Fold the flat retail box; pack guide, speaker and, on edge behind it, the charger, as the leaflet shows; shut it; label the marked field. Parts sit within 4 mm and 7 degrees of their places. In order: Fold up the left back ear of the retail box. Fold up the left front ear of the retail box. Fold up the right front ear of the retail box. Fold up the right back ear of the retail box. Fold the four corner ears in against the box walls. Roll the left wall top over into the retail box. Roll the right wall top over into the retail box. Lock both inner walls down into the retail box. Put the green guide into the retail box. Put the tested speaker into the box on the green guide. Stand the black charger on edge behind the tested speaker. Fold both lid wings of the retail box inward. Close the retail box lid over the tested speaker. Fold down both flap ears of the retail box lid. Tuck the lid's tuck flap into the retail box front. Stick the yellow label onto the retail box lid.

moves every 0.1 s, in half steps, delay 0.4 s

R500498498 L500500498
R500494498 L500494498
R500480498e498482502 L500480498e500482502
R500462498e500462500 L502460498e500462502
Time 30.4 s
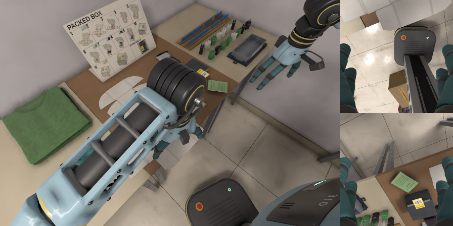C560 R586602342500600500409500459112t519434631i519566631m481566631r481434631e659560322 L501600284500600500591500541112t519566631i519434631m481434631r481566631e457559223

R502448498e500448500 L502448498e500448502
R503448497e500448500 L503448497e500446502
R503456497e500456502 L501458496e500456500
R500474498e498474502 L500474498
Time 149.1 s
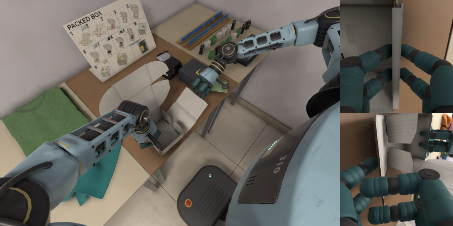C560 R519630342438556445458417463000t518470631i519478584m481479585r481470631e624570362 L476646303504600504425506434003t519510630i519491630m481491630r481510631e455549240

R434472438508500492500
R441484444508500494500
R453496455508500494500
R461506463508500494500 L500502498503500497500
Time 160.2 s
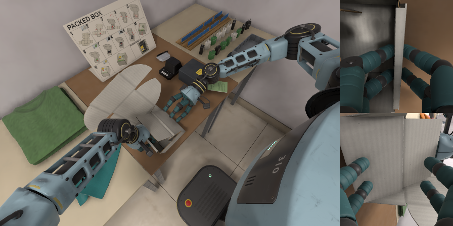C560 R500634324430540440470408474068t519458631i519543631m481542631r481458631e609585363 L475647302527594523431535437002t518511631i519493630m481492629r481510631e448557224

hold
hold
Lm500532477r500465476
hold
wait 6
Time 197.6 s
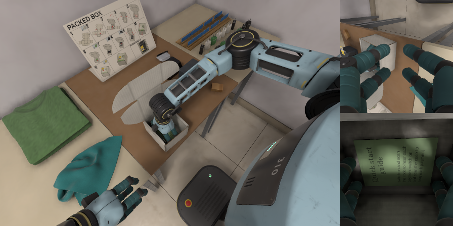C560 R490660315498600502564503423101t519441631i519559632m481560631r481442631e555580350 L474614253545577545445563445015t519516631i519485631m481484631r481516631e477570157

hold
R504500501i500501500
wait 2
R504454501
R502408498e504452511
R502374498t500499500m500499500r500499500e505436513
R504368499r500498500e506430512
R514374509500508498500t500499500i500500499m500501500e519438517
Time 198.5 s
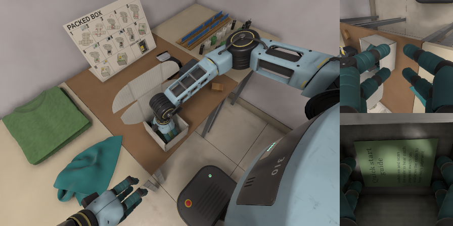C560 R490660316498600502564503423102t519441631i519559632m481560631r481441631e555580350 L474614253545577545445563445015t519516631i519485631m481484631r481516631e477571157

R524384520500516498500m500501500
R542416534498528498500i500501499
R555450545498538500500
R564478553498544500500
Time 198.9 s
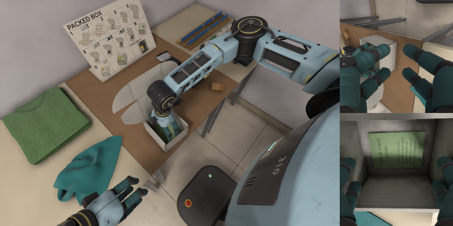C560 R490639316497600502564504423103t519440631i519560632m481559631r481440631e557568353 L475614253545577545446564445015t519516631i519485631m481484631r481516631e477570157

R567492556500546500500
R567498556500546498500
R567500556500546498500
R566502554498546498500
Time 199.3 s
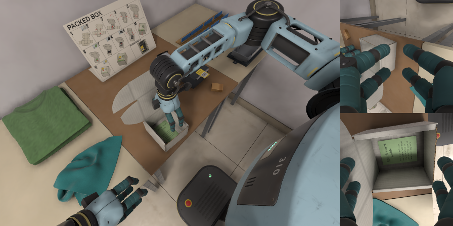C560 R496626321498600502552503415104t519440631i519560631m481561631r481439631e564563357 L474614253545577545446564445015t519516631i519485631m481484631r481516631e477569157

R566502554498546500500
R567502556500546500500
R567500556500546498500
R567500556500544498500
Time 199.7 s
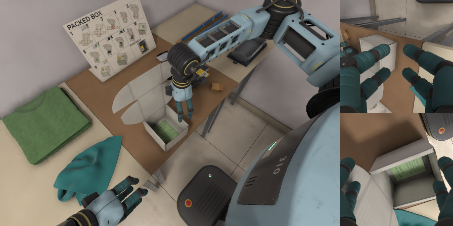C560 R509625332498600503523503403104t519440631i519560631m481561631r481439631e580563364 L474614253545577545445564445015t519516631i519485631m481484631r481516631e477569157

R566500554498544498500
R566502554500546500500
R566502554500546500500
R565502556500546498500e574496492
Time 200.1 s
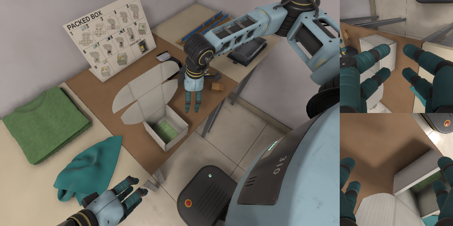C560 R520625342499600503495503400104t519440631i519560631m481561631r481439631e594564366 L475614253545577545445564445015t519516631i519485631m481484631r481516631e477569157

R565500556500544498500
R564500553500544498500
R564500553500546500500
R564502553500546500500
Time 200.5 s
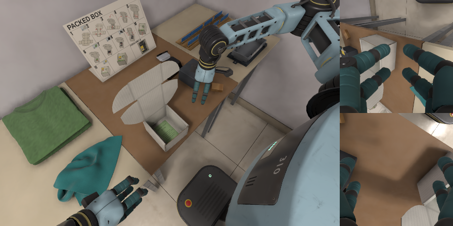C560 R532626351499600503467502406104t519440631i519560631m481561631r481439631e609564366 L475614253545577545445564445015t519516631i519485631m481484631r481516631e477570157

R566502554500546498500
R566502554500544498500
R566500554500544498500
R563500555500546500500
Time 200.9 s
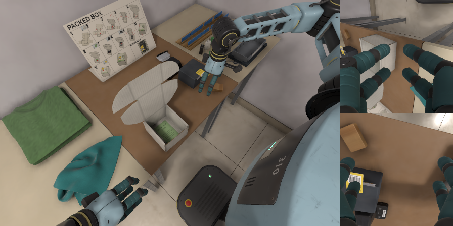C560 R543626361500600502443502418104t519440631i519560631m481561631r481439631e621565363 L475614253545577545445563445015t519516631i519485631m481484631r481516631e477570157

R564500553500546500500
R564502553500546500500
R560500550500542498500
R543500536500530498500
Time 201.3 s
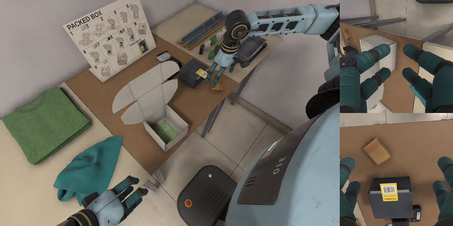C560 R555626371501600502422502437104t519440631i519560631m481561631r481439631e631566358 L475614253545577545445563445015t519516631i519485631m481484631r481516631e477570157

hold
hold
hold
hold
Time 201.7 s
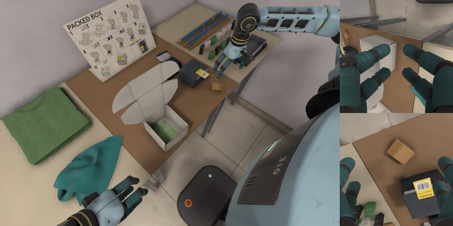C560 R566627381502600501408502461104t519440631i519560631m481561631r481439631e637567354 L475614254545577545445563445015t519516631i519485631m481484631r481516631e477570157

hold
hold
R501498496
hold
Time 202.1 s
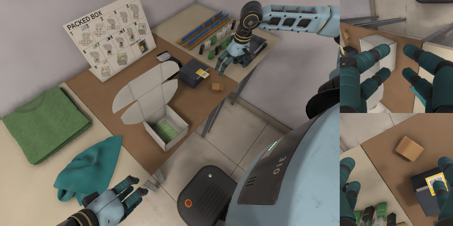C560 R567627382502600501407502464104t519440631i519560631m481561631r481439631e637567354 L475614254545577545445563445015t519516631i519485631m481484631r481516631e477570157

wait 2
B500499501
B504495508
R500500500 B510487522
B517477538
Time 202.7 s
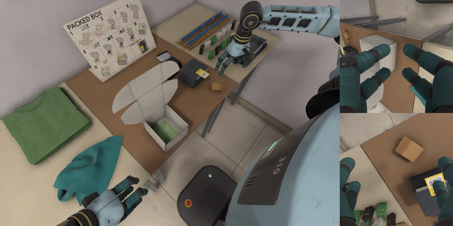C560 R567627382502600501407502464104t519440631i519560631m481561631r481439631e637567354 L475614254545577545445563445015t519516631i519485631m481484631r481516631e477570157

B523468551
B529462561
B532459569
R500500500 B534458572
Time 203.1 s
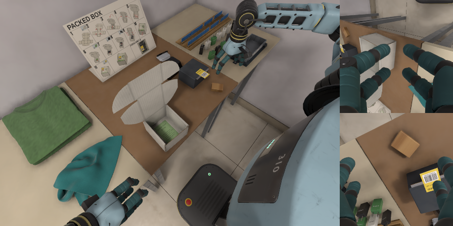C560 R559626387502600502409503458104t519440631i519560631m481561631r481439631e631567365 L475614253542577548449564442015t519516631i519485631m481484631r481516631e483570158

B533459570
B530461564
B526466556
B520474544
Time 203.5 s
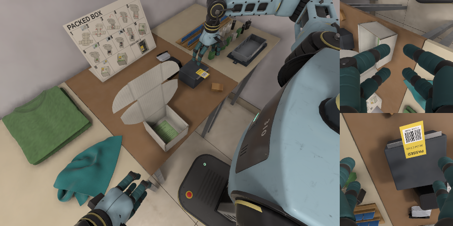C560 R533627405502600501419502441104t519440631i519560631m481561631r481439631e608567396 L477614257532577555461563433015t519516631i519485631m481484631r481516631e503570164

B513483529
B506492513
hold
hold
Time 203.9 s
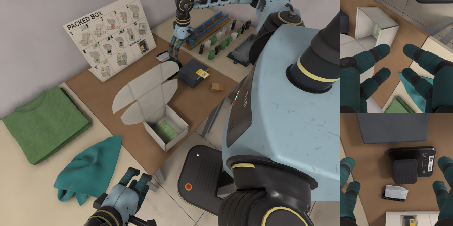C560 R510627414502600501429502430104t519440631i519560631m481561631r481439631e588567415 L477614260523577559472563428015t519516631i519485631m481484631r481516631e516570171

hold
hold
hold
hold
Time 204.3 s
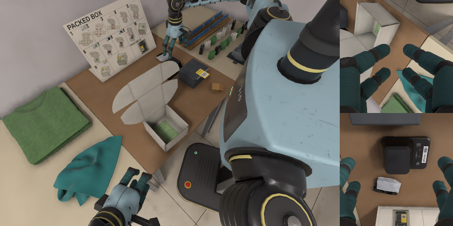C560 R505626415502600502432502427104t519440631i519560631m481561631r481439631e580567421 L477614259521577560475563427015t519516631i519485631m481484631r481516631e521570174

hold
R495538505500500502500t500504500i500495500m500495500r500505500
R487578513497502503500t500512500i500488500m500488500r500512500
R484600517i500488500
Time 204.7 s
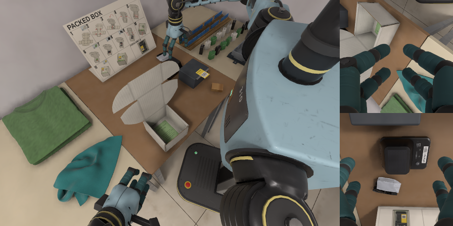C560 R505627415502600502432502427104t519440631i519560631m481561631r481439631e580567421 L477614260521577560475563427015t519516631i519485631m481484631r481516631e521570174

R486594515t500505500i500497500m500497500r500503500
R494578509t500507501i500488501m500488501r500512501
R500560502t500503500i500496500m500496500r500504500
R502536500
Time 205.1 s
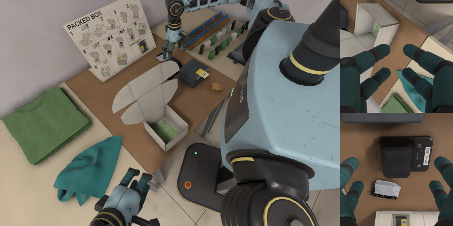C560 R503637417501600500431501428086t519449631i519551631m481552631r481448631e577569422 L477614260521577560475563427015t519516631i519485631m481484631r481516631e521570174

Rt500506500i500489500m500490500r500510500
R500502500500500502500t500517498i500474497m500475497r500525497
Rt500499500i500502500m500502500r500498500
Ri500510499m500509499r500491499
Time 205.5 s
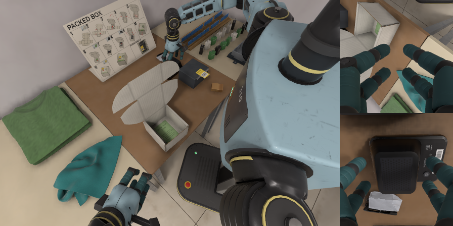C560 R502649418501600500431501428075t519454632i519545631m481546632r481454632e574571422 L477614260521577560475563427015t519516631i519485631m481484631r481516631e521570174

Rt500503499i500496499m500496499r500504499
Rt500519498i500474496m500475496r500525496
Rt500529494i500459489m500459489r500540490
Rt500503500i500496500m500496500r500504500
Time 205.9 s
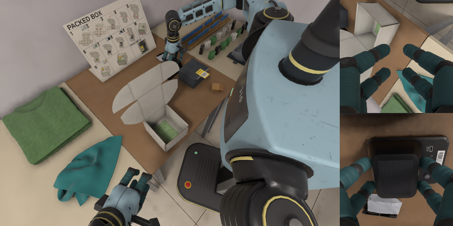C560 R502649418500600500431500428067t519457632i519541631m481541632r481458632e574571422 L477614260521577560475563427015t519516631i519485631m481484631r481516631e521570174

Rt500513498i500481496m500481496r500520496
Rt500523495i500466490m500466490r500534490
Rt500528493i500459485m500459485r500541486
Rt500527493
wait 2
R503470497
R505440495
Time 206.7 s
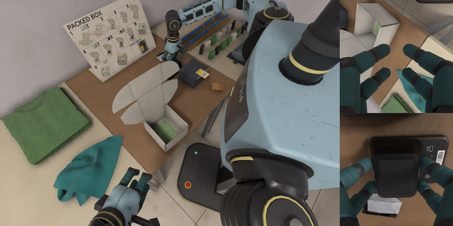C560 R502649418500600500431500428054t519464630i519535631m481535631r481465631e574571422 L477614260521577560475563427015t519516631i519485631m481484631r481516631e521570174

R508414494
R508406492
R508404492
R506406491
R508408494
R508414494
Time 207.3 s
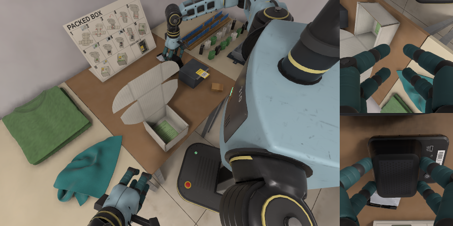C560 R502639418500600500431500428054t519464630i519535631m481535631r481465631e578569422 L477614260521577560475563427015t519516631i519485631m481484631r481516631e521570174

R505440495
R503468497
hold
hold
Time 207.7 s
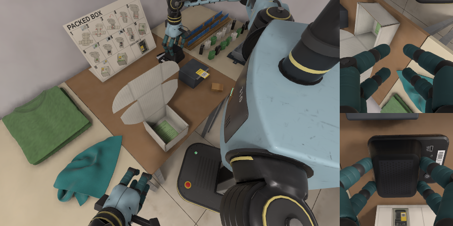C560 R503625417500600500431500428054t519464630i519535631m481535631r481465631e580568421 L477614260521577560475563427015t519516631i519485631m481484631r481516631e521570174

hold
B499500499
B492502495
B479505488
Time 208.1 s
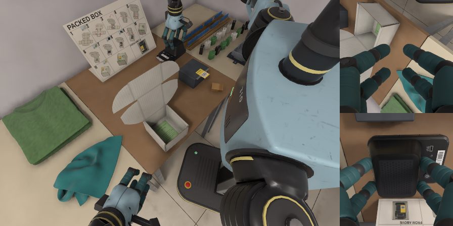C560 R503618416500600500431500428054t519464630i519535631m481535631r481465631e580567421 L477614260521577560475563427015t519516631i519485631m481484631r481516631e521570174

B465508480
B453511473
B446513468
B443514466
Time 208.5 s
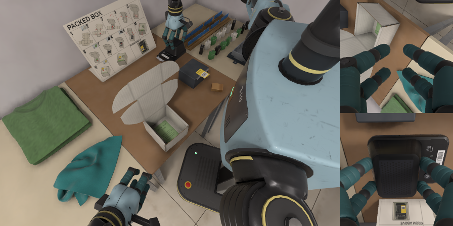C560 R506618416500600500430500428054t519464630i519535631m481535631r481465631e586567419 L478614260522577560474563427015t519516631i519485631m481484631r481516631e523570172

B445514467
B452512471
B462509478
B476506486
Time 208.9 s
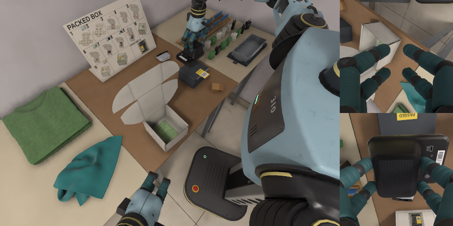C560 R536617409500600500424500434054t519464630i519535631m481535631r481465631e616567404 L495614255526577558468563430015t519516631i519485631m481484631r481516631e531570164

B490502494
hold
hold
hold
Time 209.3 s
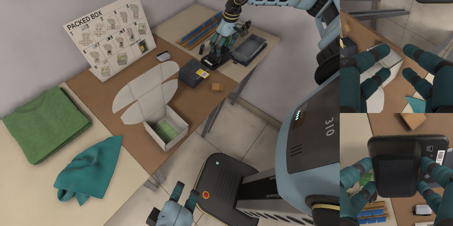C560 R561617399500600500420500440054t519464630i519535631m481535631r481465631e637567391 L508614250530577556462563433015t519516631i519485631m481484631r481516631e536570158

hold
hold
hold
hold
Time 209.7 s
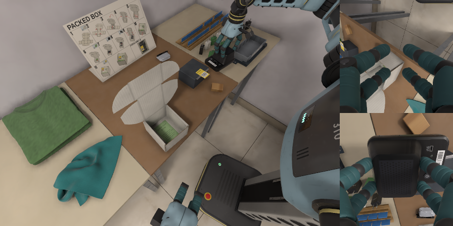C560 R561618400500600500419500441054t519464630i519535631m481535631r481465631e638567391 L508614251531577555462563432015t519516631i519485631m481484631r481516631e536570158

R498498498500498500500
R497498485500484500500
R496496470500468500500
R492498461500458500500
